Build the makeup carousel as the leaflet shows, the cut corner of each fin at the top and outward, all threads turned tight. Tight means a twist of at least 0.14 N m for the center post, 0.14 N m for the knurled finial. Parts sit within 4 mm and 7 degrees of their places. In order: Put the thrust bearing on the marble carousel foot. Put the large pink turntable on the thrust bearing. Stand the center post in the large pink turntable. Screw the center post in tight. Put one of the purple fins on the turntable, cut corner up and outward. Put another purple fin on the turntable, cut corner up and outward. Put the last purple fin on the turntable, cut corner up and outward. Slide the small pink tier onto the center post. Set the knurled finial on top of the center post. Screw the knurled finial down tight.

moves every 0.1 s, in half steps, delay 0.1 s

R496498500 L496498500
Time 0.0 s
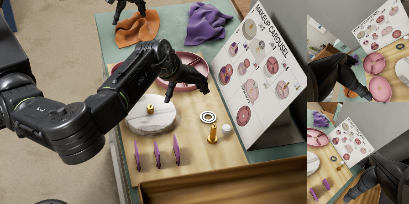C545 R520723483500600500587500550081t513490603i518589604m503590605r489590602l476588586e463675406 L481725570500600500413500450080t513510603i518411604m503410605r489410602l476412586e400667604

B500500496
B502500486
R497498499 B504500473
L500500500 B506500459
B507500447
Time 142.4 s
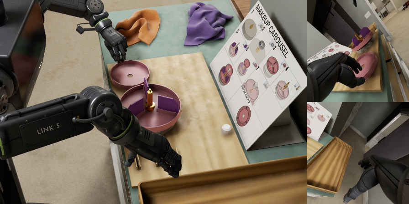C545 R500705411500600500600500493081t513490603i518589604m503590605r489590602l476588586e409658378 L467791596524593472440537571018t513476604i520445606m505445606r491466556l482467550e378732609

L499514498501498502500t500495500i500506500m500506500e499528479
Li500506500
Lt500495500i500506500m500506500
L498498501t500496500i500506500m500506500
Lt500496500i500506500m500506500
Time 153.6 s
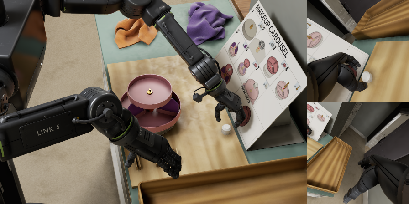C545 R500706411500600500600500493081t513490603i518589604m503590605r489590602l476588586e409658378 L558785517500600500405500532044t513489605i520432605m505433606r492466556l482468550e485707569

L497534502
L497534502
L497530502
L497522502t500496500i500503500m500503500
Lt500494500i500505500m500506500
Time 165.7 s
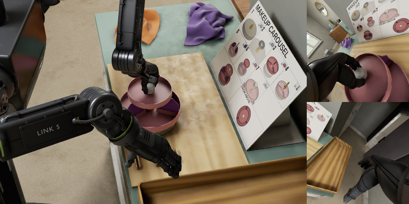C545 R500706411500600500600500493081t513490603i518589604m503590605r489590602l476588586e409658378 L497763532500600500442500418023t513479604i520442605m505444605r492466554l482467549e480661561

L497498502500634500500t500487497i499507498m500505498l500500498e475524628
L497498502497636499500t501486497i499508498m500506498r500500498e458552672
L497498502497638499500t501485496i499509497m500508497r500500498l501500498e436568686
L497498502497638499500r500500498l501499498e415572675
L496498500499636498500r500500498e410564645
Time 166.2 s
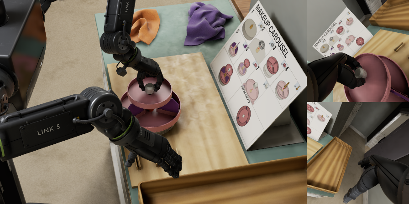C545 R500706411500600500600500493081t513490603i518589604m503590605r489590602l476588586e409658378 L497763532498600500400498505022t512478605i521442605m505443605r492466551l483467546e470670594

L496498500499624498500i498509498r500500498l500500498e424548603
L494498502496608498500e445530563
L494498502496596500500t502487496i498510498m500509497r500499498l500500498e468516535
L496498500496584500500e487506513
L497498499497576499500e499504503
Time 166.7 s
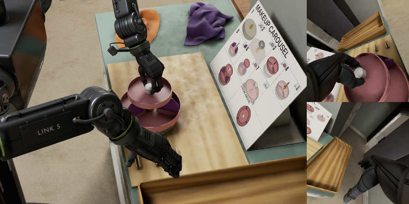C545 R500706411500600500600500493081t513490603i518589604m503590605r489590602l476588586e409658377 L497763532499600502439498579022t511476604i520441606m505442605r492466548l482466544e459677608

L497498499497570499500e503524505
L497498499497570499500r499499499l500499500e504554510
L496498500498586501500e508584509
L494498502499610503500
L494498502498628504500
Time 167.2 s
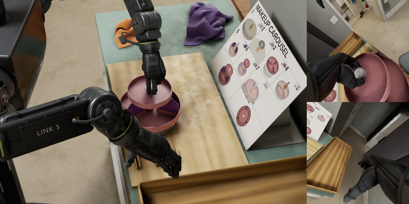C545 R500706411500600500600500493081t513490603i518589604m503590605r489590602l476588586e409658378 L497763532501600502503498600022t512477604i520442606m505443605r491464547l482465543e460687609

L494496502496638505500
L493496500496638505500e575520421
L493498500498638504500e577498408
L493498500498638501500e576466392
L494496502500636500500e571438377
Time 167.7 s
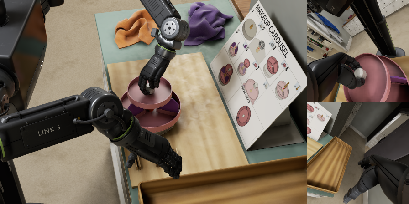C545 R500706411500600500600500493081t513490603i518589604m503590605r489590602l476588586e409657378 L497763532500600499588500548022t511479604i520444605m505444605r491464547l482465543e475691593

L495496503503600501500t504484496i499507498m500507497e549436398
L495496503503554501500
L496496505
Lt502483496m501505498
hold
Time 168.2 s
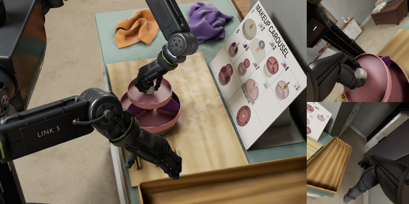C545 R500706410500600500600500493081t513490603i518589604m503590605r489590602l476588586e409658378 L497763532500600500600500506023t513480604i520444605m505445605r491464547l482465543e481683581

Lt502486497i499505499m500504499
Lt502494499i500502499m500502499
Lt501500500i500499500m499500500
Lt501501500i500499500m500499500
Lt501502500i500498500m500498500
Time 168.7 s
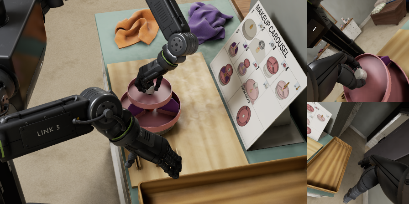C545 R500706411500600500600500493081t513490603i518589604m503590605r489590602l476588586e409658378 L497763532500600500600500505026t511482605i520443605m504444605r491464547l482465543e481682581

Lt501502500i500497500m500498500
L498500501500496500500t501504500i500495500m500495500
L498500501500462500500t501506500i500494500m500493500r500502502l500502502
L498500501500418500500t501503500i500495500r500501505l500502504
L497500502500382500500r500501504l500501503e452530592
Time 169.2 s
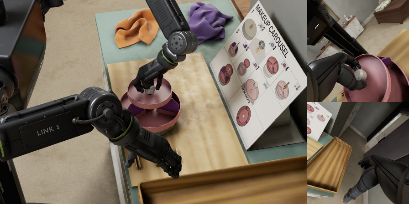C545 R500706410500600500600500493081t513490603i518589604m503590605r489590602l476588586e409658378 L497763532500600500597500525038t512487605i520436605m505437605r491466549l482467545e479683585

L498500504500366500500m501498500l500500502e436540607
L498498504498362501500r500500502l500500501
L498498504497360499500l500500501e419522597
L498498501497362499500l501500501
L497498499499366498500r500500502l501500501e427510568
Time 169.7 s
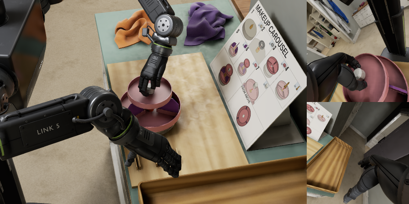C545 R500705411500600500600500493081t513490603i518589604m503590605r489590602l476588586e409658378 L497763533500600502529498596039t513487605i520435605m506435605r491466553l482467547e464688606

L497496499497376499500l501500501e440504550
L496496498496388498500r500500502l500500501
L495496496496398498500l500500501
L495496496497400499500l500500502
L498496497497394499500
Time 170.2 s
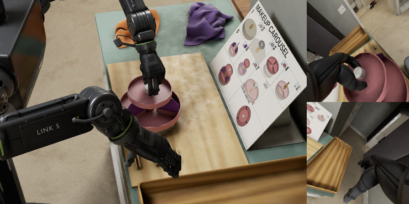C545 R500706411500600500600500493081t513490603i518589604m503590605r489590602l476588586e409657378 L496763532498600502447498585039t513487605i520435605m506435605r491466555l482467549e455689613

L501496497498384497500e513542494
L502496499500374496500e541534471
L502494499498372494500
L501496497500378496500e584506427
L497498492499388498500e604434388
